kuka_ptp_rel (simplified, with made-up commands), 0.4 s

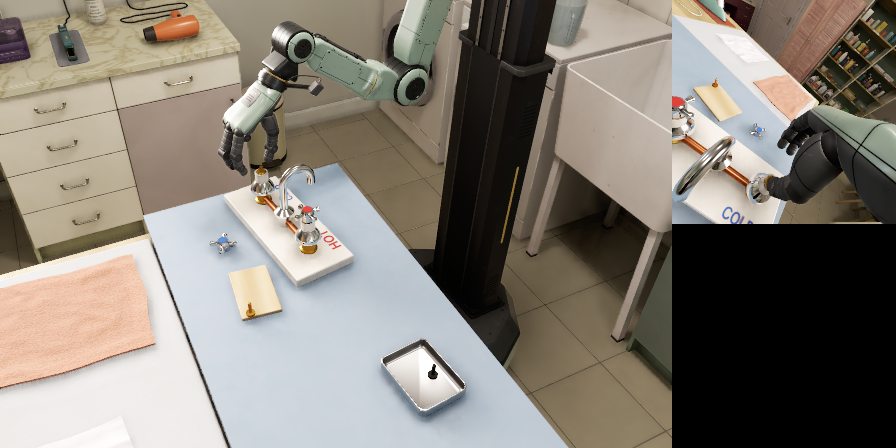R joints -6 12 115 2 -89 -2, 615 80 148, 1 0 -100, 99 15 1, 49, tips 19 22 149, 31 90 150, 8 90 150, -13 49 79. Torso joints 798. Base. Camera 1003 1190 957, -36 -67 -65, -88 47 0

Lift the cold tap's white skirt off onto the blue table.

PTP_REL {A1 0.99, A2 -2.11, A3 2.32, A4 0.08, A5 -0.23, A6 -0.12}
GRIP(48.6)
